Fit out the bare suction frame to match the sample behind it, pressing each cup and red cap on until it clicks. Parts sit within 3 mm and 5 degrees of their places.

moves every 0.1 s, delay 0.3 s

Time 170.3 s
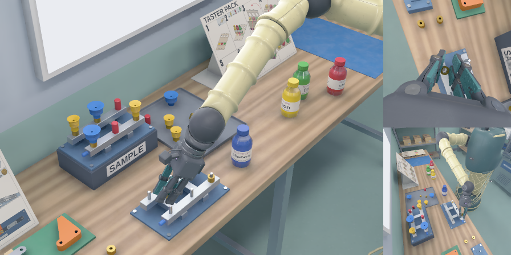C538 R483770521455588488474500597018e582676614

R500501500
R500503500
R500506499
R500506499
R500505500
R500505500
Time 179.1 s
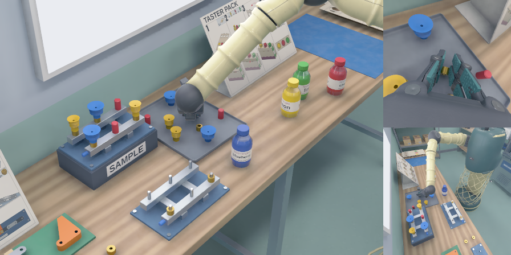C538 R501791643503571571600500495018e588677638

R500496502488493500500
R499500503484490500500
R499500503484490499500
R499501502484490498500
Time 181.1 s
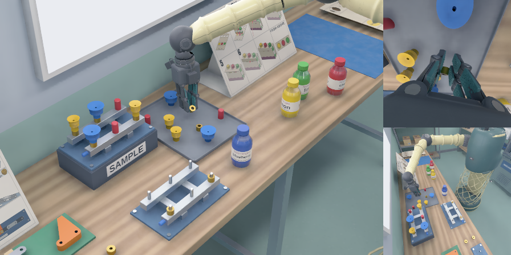C538 R498788647507599488586500552018e606695674

R500502500
hold
hold
R500499499500499500519
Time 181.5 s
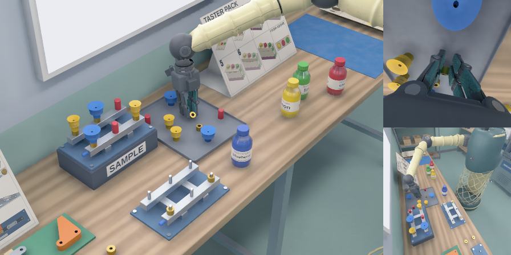C538 R498794647508599488586500552018e606698674

hold
hold
R500500500
hold
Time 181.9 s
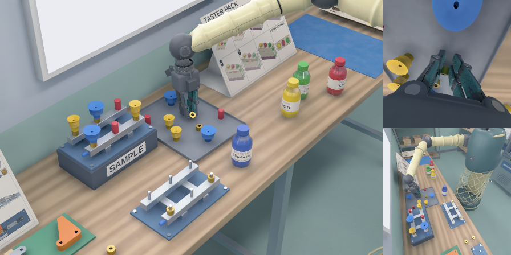C538 R498794647508599488585500552018e605698674

hold
hold
R500498499504494503500
R499497499507488505500
R499496498508486506500
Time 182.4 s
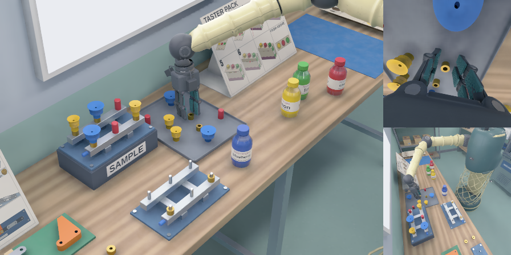C538 R498794647508599488585500552038e605698674

R499498497508486507500
R499499498508485507500
R500499498507485508500
R499497498507486508500
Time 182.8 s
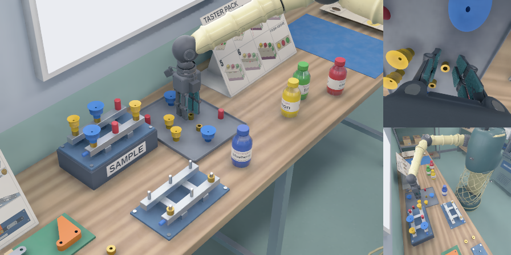C538 R497793646501600498575500566038e606694674

R500496498506486508500
R500498498505485509500
R500498499505486509500
R500497499505486509500
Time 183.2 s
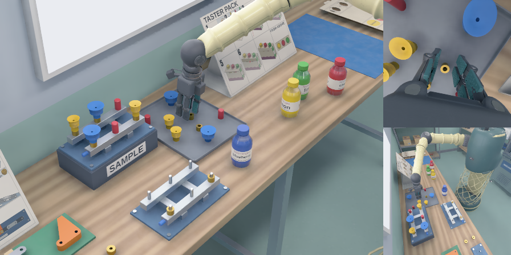C538 R497792645489599508559500581038e608689675

R500498498504485509500
R501498498503485510500
R501497498503486510500
R500497498503486510500
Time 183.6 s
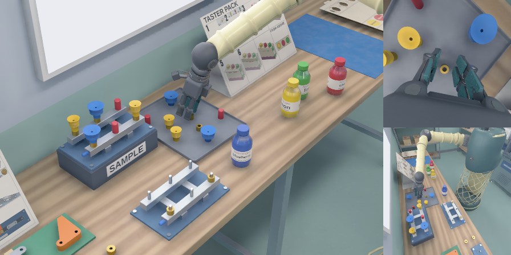C538 R497792645473596512540500592038e612685679

R500498498502487509493
R501502498501492506500
R501504500500497502500
R500504500
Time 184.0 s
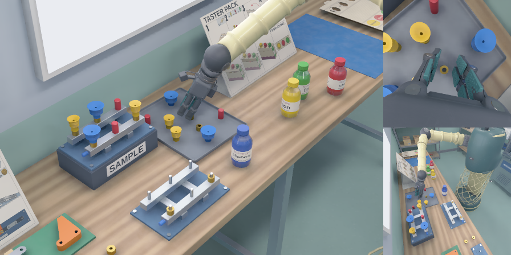C538 R497791644457590509519499598038e617683684

R499502499
R500501499
hold
R500500500500500500469
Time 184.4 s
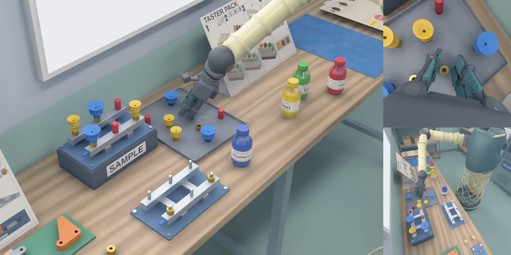C538 R497792644454588507514500599031e619684686

hold
hold
hold
hold
hold
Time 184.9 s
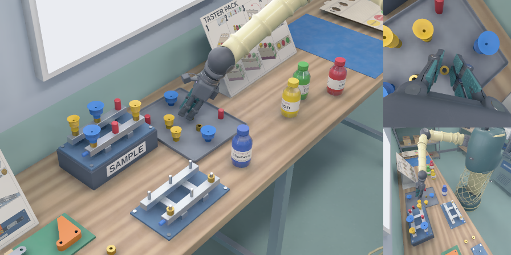C538 R497792644454588507514500599019e619684686

R500489498
R499478494
R497472479500499500500
R495473463500498500500
R493477453500496500500
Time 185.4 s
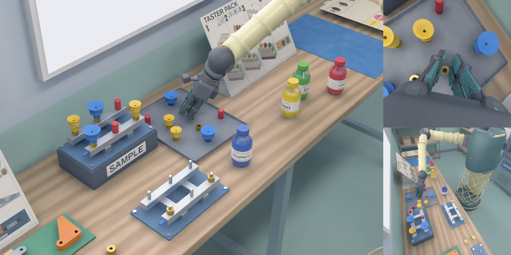C538 R497791644454588507514500599018e620683686

R492481450500495500500
R492485449500494500500
R492487447500493500500
R491488446500493500500
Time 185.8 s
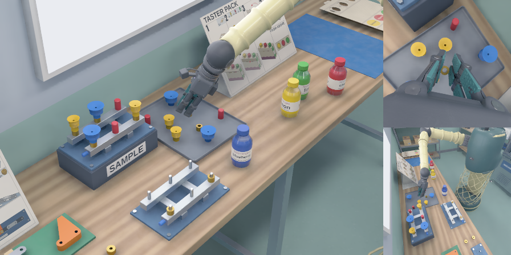C538 R495779630453588505511500599018e616677681

R491488447500493500500
R492488447500493500500
R492488448500493500500
R492488447500493500500
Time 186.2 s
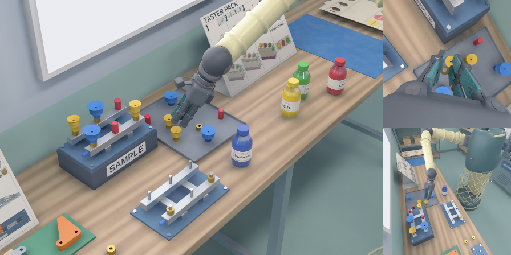C538 R491773607453588501501500600018e608673670

R492488447499493501500
R492489447499493501500
R492490447500494500500
R492493449500495500500
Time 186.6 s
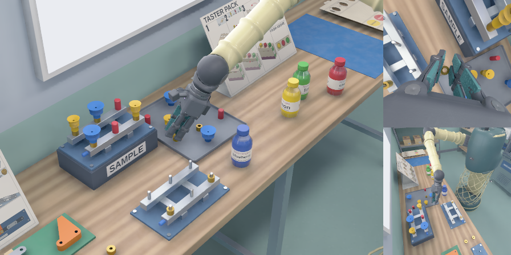C538 R487768584454589496491499600018e600672657

R493498453500496500500
R495507466
R497514480
R499514492
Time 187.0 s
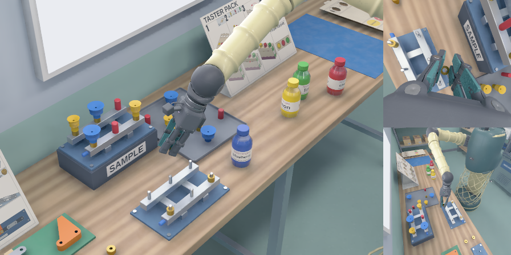C538 R484764561454589492482500598018e592672644

R500511498
hold
hold
hold
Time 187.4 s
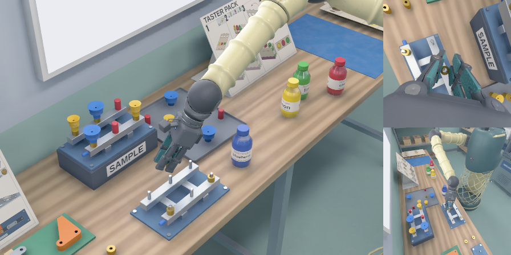C538 R482769551454588491480500598018e588675636

hold
R501503500
R501505500
R500506499
R500505500
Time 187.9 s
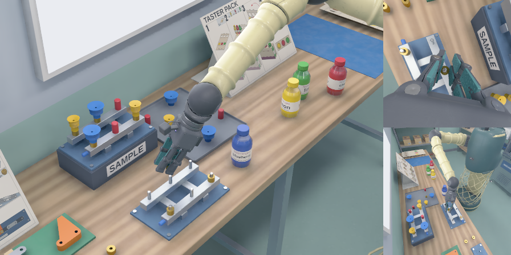C538 R482770551454588491480500598018e588676636

R500505500
R500506500
R500510500
R500513500
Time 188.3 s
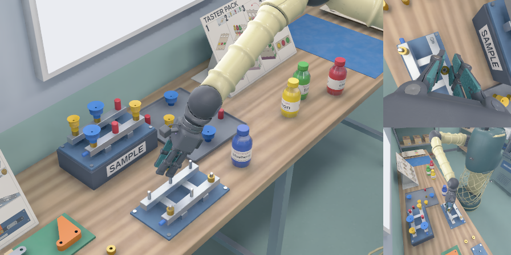C538 R482773551454588491480500598018e587677636

R500513500
R500511500
R500508499
R500505499
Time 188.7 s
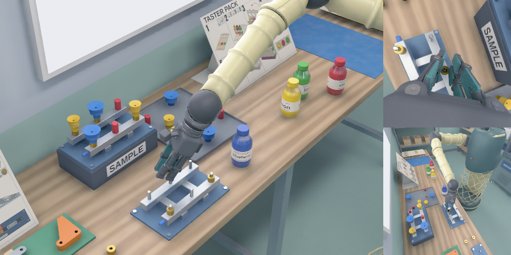C538 R482777551454588491480500598018e586679635

hold
hold
R500500500500500500516
hold
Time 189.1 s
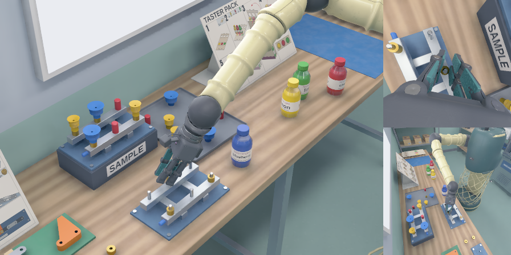C538 R482781551454588491480500598018e586681635

hold
hold
hold
hold
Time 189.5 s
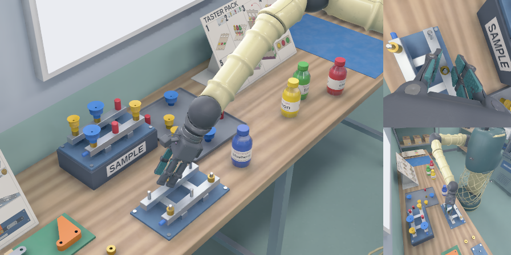C538 R482781551454588491480500598035e586682635

hold
R500489500
R501477502
R506468511
R512468523500499500497
R516478537500498500500
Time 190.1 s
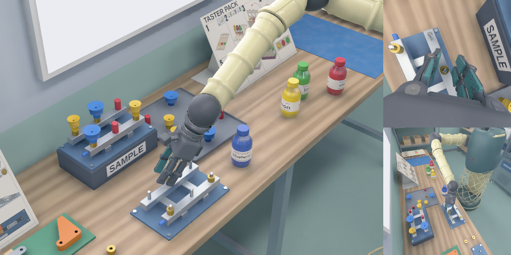C538 R482777551454588491480500598035e586681635

R520492547500497500500
R522501550500496499500
R522504552500496499500
R519505552499496499500
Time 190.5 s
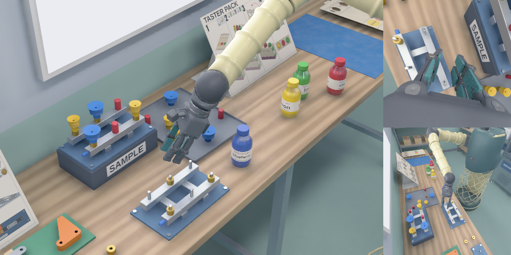C538 R488766563454588490478499598032e592672645

R516504552500496499500
R514505553500496500500
R512504552500497500500
R510505553500497499500
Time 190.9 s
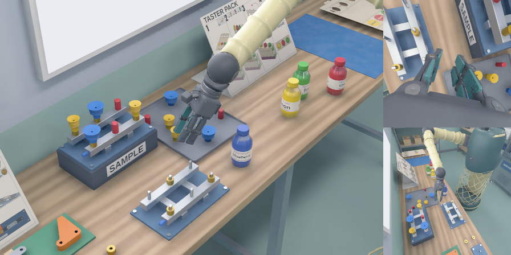C538 R496768585455588487472500596032e604672664

R507506553500497499500
R505509550500497500500e525517529
R505512545500498500500
R504516532
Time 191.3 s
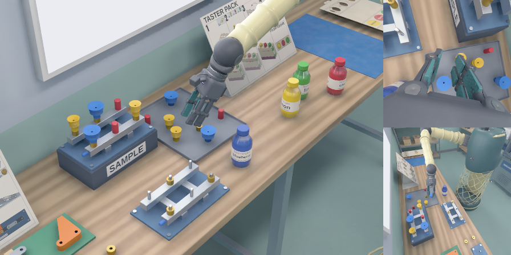C538 R501770608455588485467500594032e617674680

R502520519
R500517508
R500511502
hold
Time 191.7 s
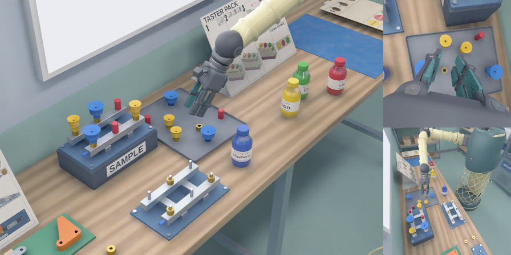C538 R503776626456588483465500594032e626681691

R500501499
hold
hold
R501504499
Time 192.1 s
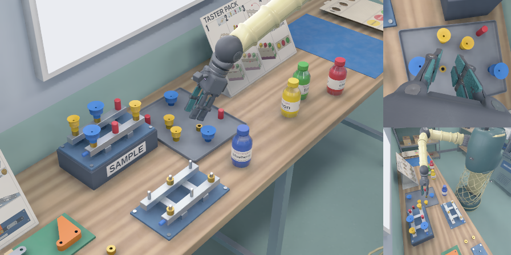C538 R503780627456588484465500594032e626684691

R502508499
R501513499
R500516500
R500518500
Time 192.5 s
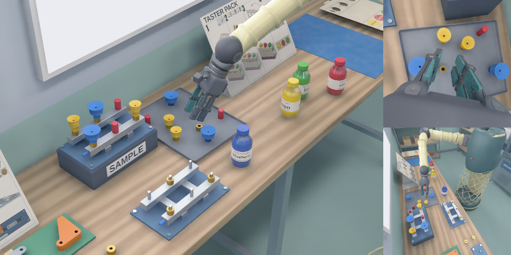C538 R504781627456588484465500594032e626684691

R501518500
R501514500
R500509500
R500504500
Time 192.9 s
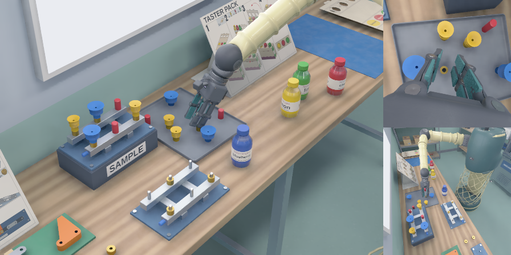C538 R504789627456588484465500594032e624687691

hold
hold
R500499499500500500468
hold
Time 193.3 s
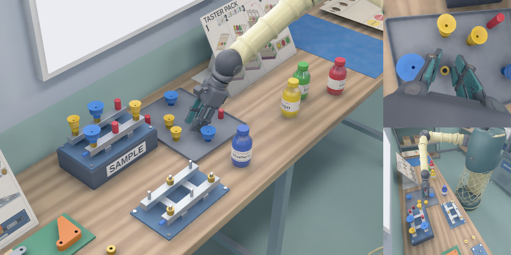C538 R504792627456588484465500594032e623690690

hold
hold
R500500500
hold
hold
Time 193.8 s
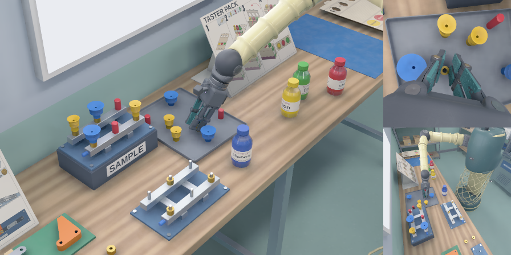C538 R504792627456588484465500594018e623690690

R500489499
R499478497
R494467489
R489464478
R482468467500501500500
R478477459500502500500
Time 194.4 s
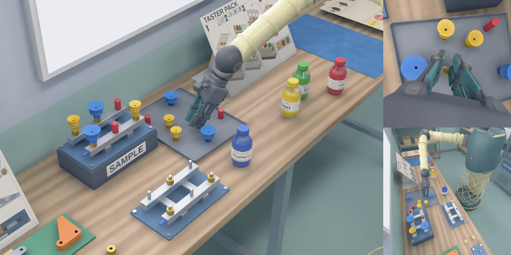C538 R504788626456588484465500594018e624687690

R476485455
R476489454501502500500
R476491453501503500500
R477491452500503501500
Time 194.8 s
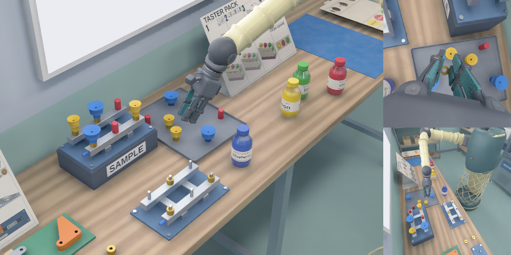C538 R497774613456588484466500594018e617680682

R479492452500502501500
R480493452500502501500
R482493451500503501500
R483493450500503500500
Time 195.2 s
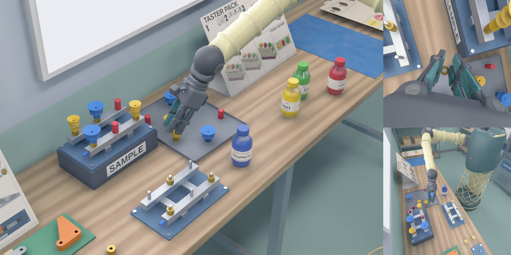C538 R486770593456589486470500595018e604678666

R485492450500502500500
R486492449500502501500
R487493449500502501500
R488495449500502501500
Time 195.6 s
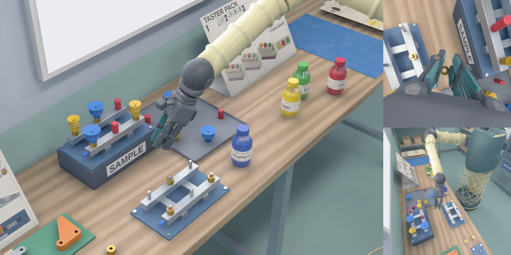C538 R478767571455589488474500596018e593677649

R489499452500502501500
R489502457
R492509469
R496516482
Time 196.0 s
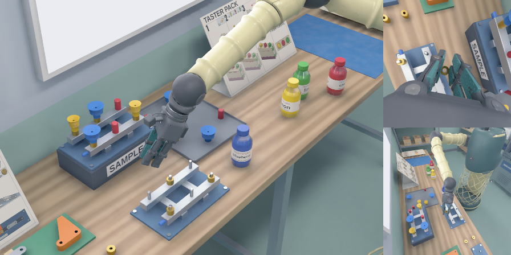C538 R472764549455588489476500597018e585678630

R499516493
R500510499
R501505501
hold
